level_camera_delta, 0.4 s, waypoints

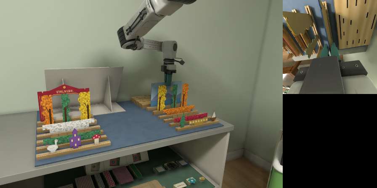R 171 261 1223, 0 100 0, -44 0 90, 12. Base. Camera 427, 1 26 97, 100 -3 0

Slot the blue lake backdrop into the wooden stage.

R500500500500500500488 B500500500
